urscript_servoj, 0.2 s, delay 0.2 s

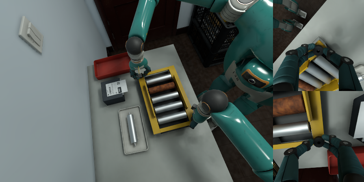R joints 90 83 -80 103 -85 76 -117, 478 -342 876, -1 0 -100, 92 -40 -1, 19, tips 0 -19 145, 12 17 146, -12 17 146. L joints 92 35 -66 109 -100 96 115, 400 2 879, 1 0 -100, 92 40 1, 19, tips 0 19 145, 12 -16 146, -12 -17 146. Torso joints 440. Base. Camera 634 30 1547, -12 -41 -90, -84 52 -13
servoj([1.5787, 1.4566, -1.3909, 1.8029, -1.4833, 1.3225, -2.0374]) # right
rq_move(217) # right
set_thumb([0.000, -0.019, 0.145]) # right
set_index([0.012, 0.017, 0.146]) # right
set_middle([-0.012, 0.017, 0.146]) # right
servoj([1.6029, 0.6064, -1.1544, 1.8949, -1.7421, 1.6777, 2.0044]) # left
rq_move(217) # left
set_thumb([0.000, 0.019, 0.145]) # left
set_index([0.012, -0.016, 0.146]) # left
set_middle([-0.012, -0.017, 0.146]) # left
set_torso([0.440])
set_base([0.000, 0.000, 0.0000])

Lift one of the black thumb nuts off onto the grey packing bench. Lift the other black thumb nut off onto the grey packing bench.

servoj([1.5949, 1.4658, -1.4002, 1.8032, -1.4720, 1.3242, -2.6943]) # right
rq_move(247) # right
set_thumb([0.000, 0.002, 0.136]) # right
set_index([0.012, 0.001, 0.140]) # right
set_middle([-0.012, 0.003, 0.140]) # right
servoj([1.5978, 0.5947, -1.1309, 1.8932, -1.7451, 1.7078, 2.6568]) # left
rq_move(246) # left
set_thumb([0.000, -0.001, 0.136]) # left
set_index([0.012, -0.001, 0.140]) # left
set_middle([-0.012, -0.002, 0.141]) # left
set_torso([0.439])
